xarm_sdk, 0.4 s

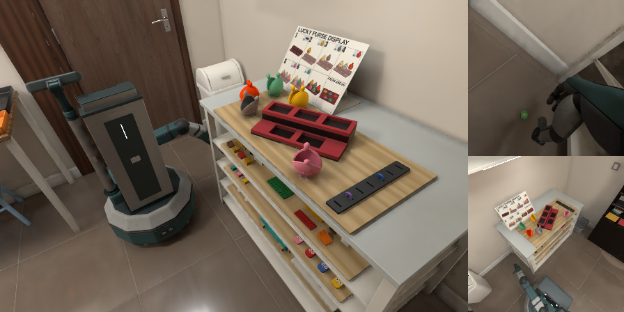R -74 -677 120, 0 1 -100, -22 -98 -1, 19, tips 17 22 106, 17 70 106, 6 43 74. Base. Camera -1354 72 1440, 68 -37 -63, -54 -84 -9
arm.set_servo_cartesian([-73.5, -677.0, 120.5, -179.3, -0.1, -12.6])
arm.set_gripper_position(171)
arm.move_thumb(16.6, 22.3, 105.6)
arm.move_index(17.1, 69.8, 106.5)
arm.move_middle(6.3, 43.4, 73.5)
base.move(0.0, 0.0, 0.0)

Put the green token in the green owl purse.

arm.set_servo_cartesian([-80.3, -700.4, 57.5, -179.9, -0.2, -12.5])
arm.set_gripper_position(195)
arm.move_thumb(16.6, 21.0, 106.4)
arm.move_index(16.1, 72.7, 107.2)
arm.move_middle(6.4, 43.5, 74.0)
base.move(0.1, 0.0, 0.0)
